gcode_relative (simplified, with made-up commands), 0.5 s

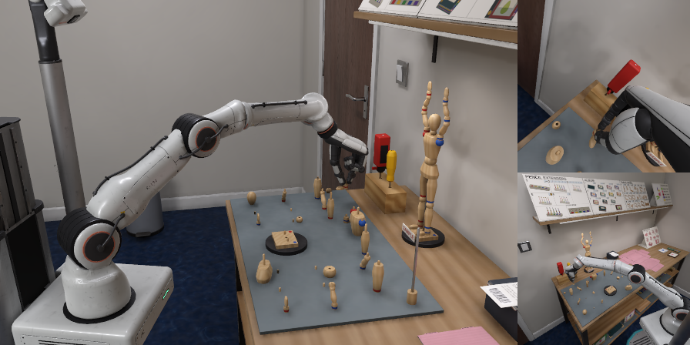R 653 615 94, 1 1 -100, 90 44 1, 0, tips 22 54 176, 23 78 178, 9 62 95, -14 59 85, -30 57 77. Camera 626 -925 697, -16 92 -35, 99 16 -3

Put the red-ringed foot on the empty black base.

G91 G1 X-47.6 Y-81.4 Z28.0 A-0.4 B-0.4 C-2.8 S0.0
M100 (thumb) 0.7 1.8 0.0
M100 (index) 0.8 -2.3 -0.1
M100 (middle) 0.0 1.0 -1.1
M100 (little) -0.6 1.1 -1.3
